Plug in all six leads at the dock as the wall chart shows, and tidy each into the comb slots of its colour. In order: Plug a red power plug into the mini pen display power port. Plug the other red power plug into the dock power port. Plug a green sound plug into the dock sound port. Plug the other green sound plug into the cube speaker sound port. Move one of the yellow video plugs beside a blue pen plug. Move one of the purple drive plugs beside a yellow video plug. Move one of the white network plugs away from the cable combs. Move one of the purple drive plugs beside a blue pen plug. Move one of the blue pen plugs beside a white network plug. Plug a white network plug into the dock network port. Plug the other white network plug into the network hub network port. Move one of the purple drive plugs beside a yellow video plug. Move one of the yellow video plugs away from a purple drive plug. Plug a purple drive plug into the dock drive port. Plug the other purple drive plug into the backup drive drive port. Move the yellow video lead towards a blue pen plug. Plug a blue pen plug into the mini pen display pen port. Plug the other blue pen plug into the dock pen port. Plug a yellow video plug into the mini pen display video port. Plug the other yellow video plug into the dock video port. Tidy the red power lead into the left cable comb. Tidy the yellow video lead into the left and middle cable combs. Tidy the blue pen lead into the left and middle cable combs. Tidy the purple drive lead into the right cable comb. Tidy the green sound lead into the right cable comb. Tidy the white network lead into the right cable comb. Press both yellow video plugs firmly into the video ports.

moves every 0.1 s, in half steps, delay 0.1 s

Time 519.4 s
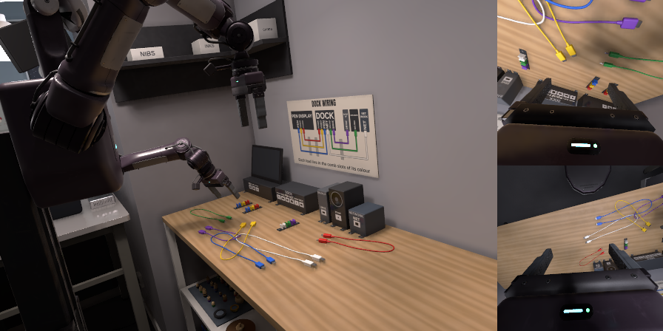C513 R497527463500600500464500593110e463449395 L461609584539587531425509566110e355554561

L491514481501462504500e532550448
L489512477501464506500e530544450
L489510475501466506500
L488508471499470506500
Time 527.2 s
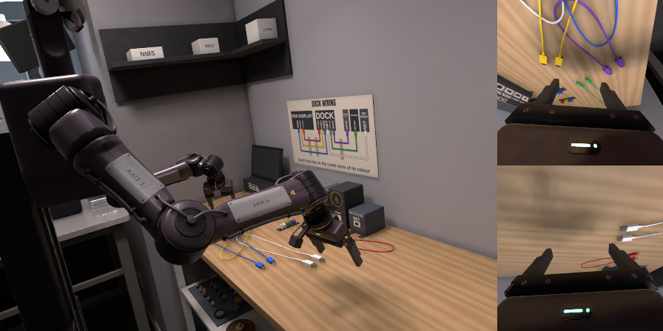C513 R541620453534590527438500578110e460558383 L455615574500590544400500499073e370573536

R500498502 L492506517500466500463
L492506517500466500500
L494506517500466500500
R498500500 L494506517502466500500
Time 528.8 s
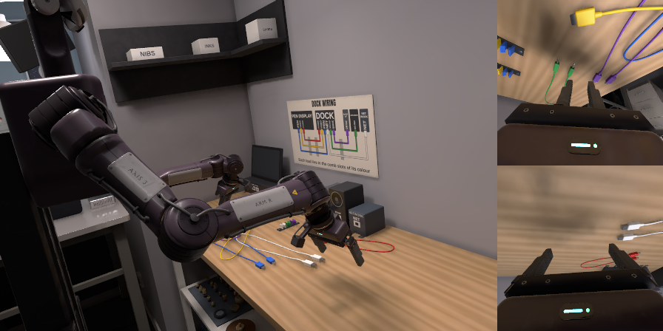C513 R542621455534590527438500578110e461558384 L451623591460590520453499412029e390568541

R500500500 L494506515502468500500
L494506513500470498500
L495504511500478498500
R498498500 L497500506500486500500
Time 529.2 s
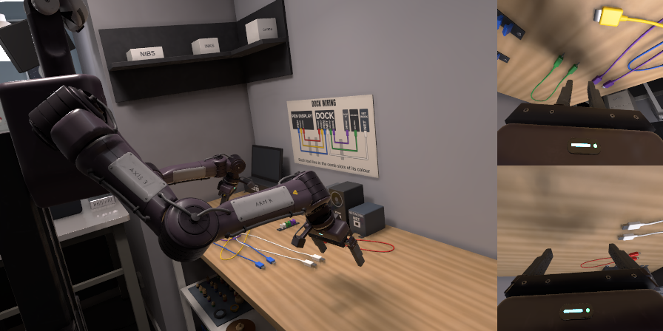C513 R543621455534590527438500578110e461558384 L450625594457590510476499403029e395566543

hold
hold
L498498498
hold
B500499499
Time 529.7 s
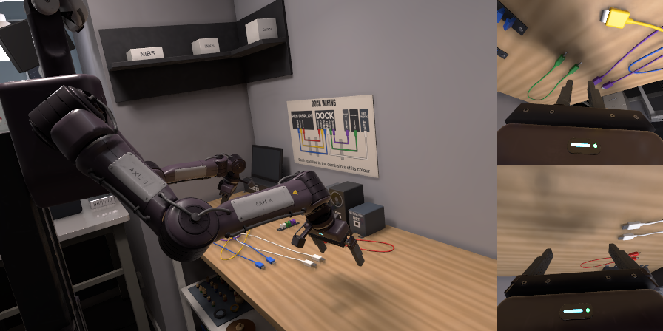C513 R543621455534590527438500578110e461558385 L450625595456590509479499402029e397565543

R498498498 B504494493
B511484481
B518472468
B524462456
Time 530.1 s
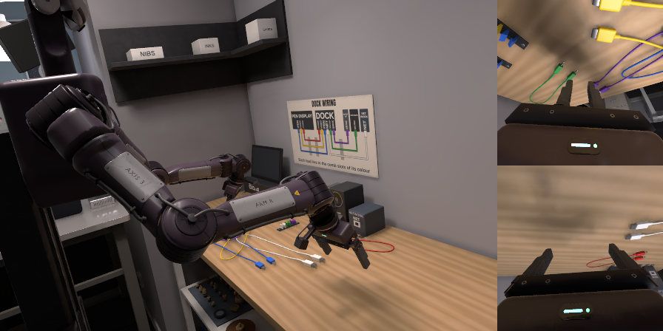C513 R546620446536590525441501581110e462558380 L459625590457590510476499403029e402565541

B528455448
B531451443
R494496499500498498500 B532449441
B530450442
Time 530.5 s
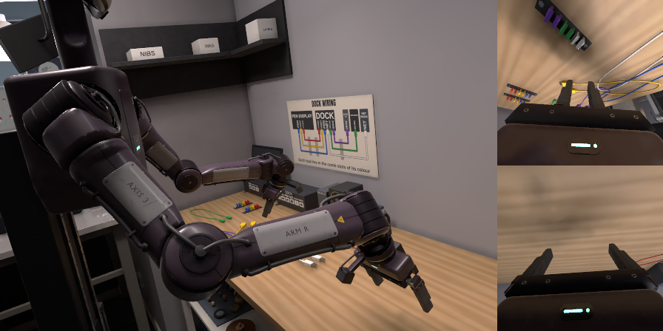C513 R564622402539590520455500589110e469558354 L502625557459589517460499408029e434565521

B527454446
B524461454
B519470465
B513480477
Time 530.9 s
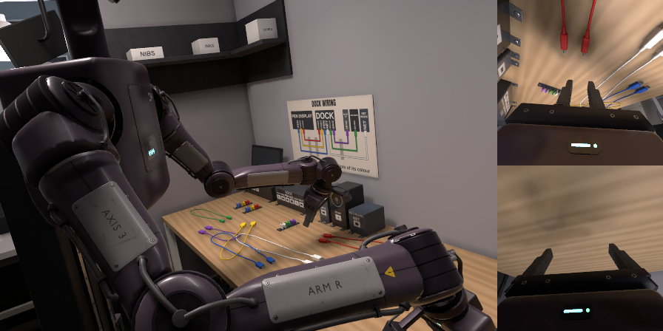C513 R572621358542590514469500595110e470558324 L534624522462589524446500416029e463565496

R495494511 B505492490
hold
hold
hold
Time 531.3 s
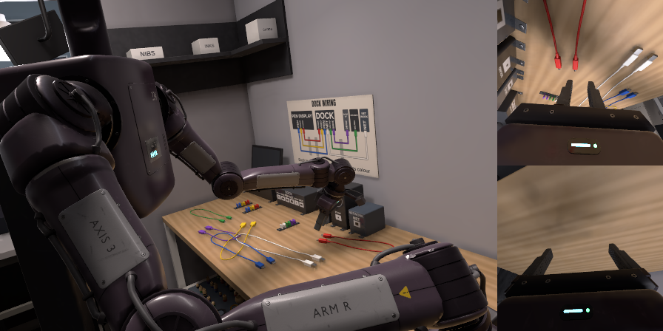C513 R572621351542590512472500596110e469558317 L539625516463590525444499417029e470565488

hold
hold
hold
hold
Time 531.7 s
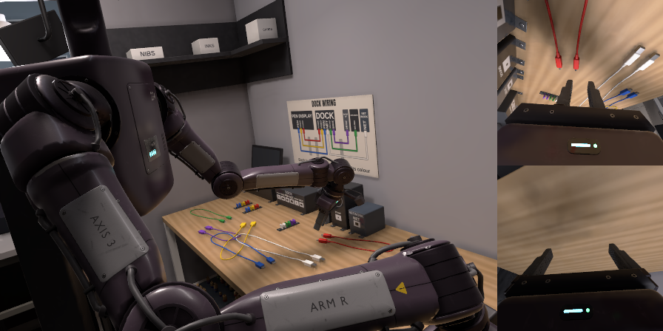C513 R572621351542590512472500596110e469558317 L539625516463590525444499417029e470565489

hold
hold
L501510504
L507524505
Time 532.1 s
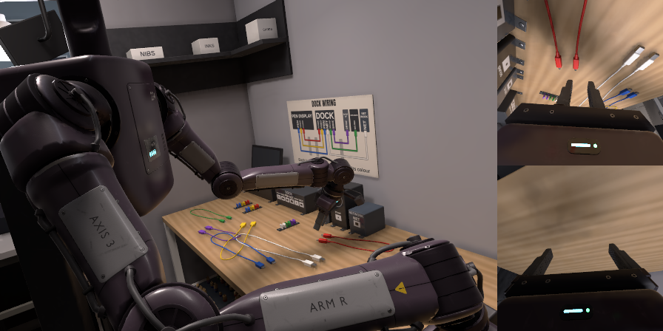C513 R572621351542590512472501596110e469558317 L539625516463590525444499417029e470565488

L511538507
L509546507
L503542506
L498532502
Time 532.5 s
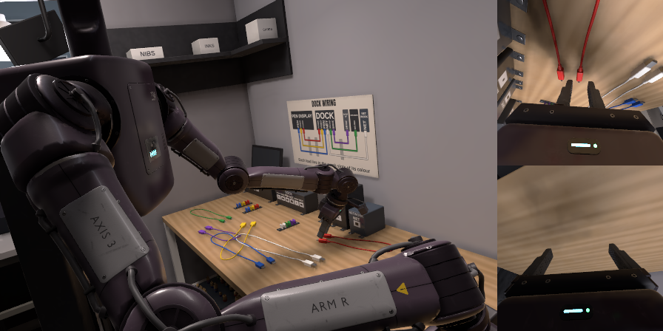C513 R572621351542590512472500596110e469558317 L542634518462589525444499417029e475562489

L498522500
L498514498
L498504498
hold
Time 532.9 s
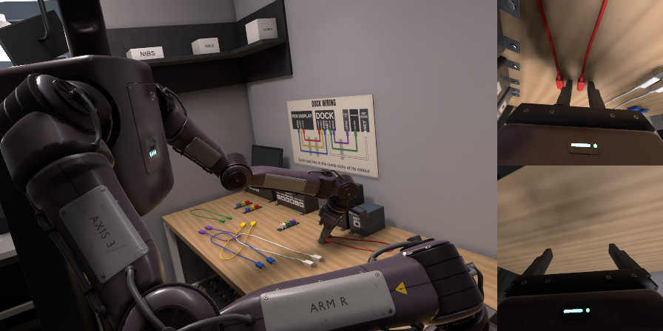C513 R572621351542590512472500596110e469558317 L542639518463590525444499417029e478560488

hold
L496498499500500498471
hold
hold
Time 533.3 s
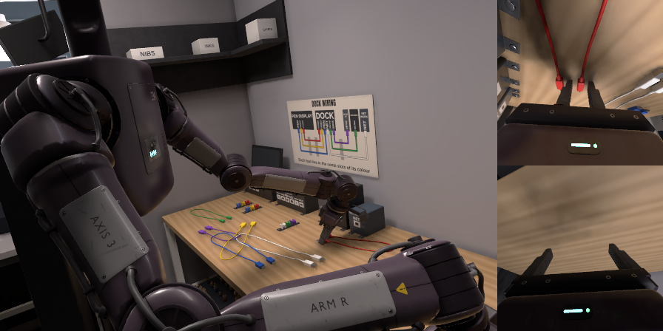C513 R572621351542590512472500596110e469558317 L542639518463590524444500417029e477560488

hold
hold
hold
L496492499
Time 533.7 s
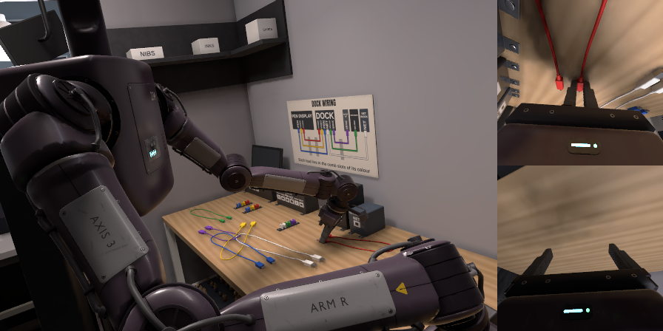C513 R572621351542590512472500596110e469558317 L542639518464590524444500417012e477560488

L496482501
L494476503502506500500
L491472507502512502500
L488472516500520500500
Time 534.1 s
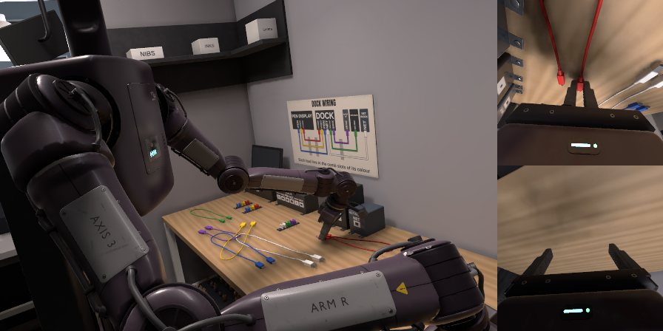C513 R572621351542590512472500596110e469558317 L541636518464590526441500419012e475561489

L485480522498528500500
L483488526500534500500
L483490528500536500500
L483490526500536500500
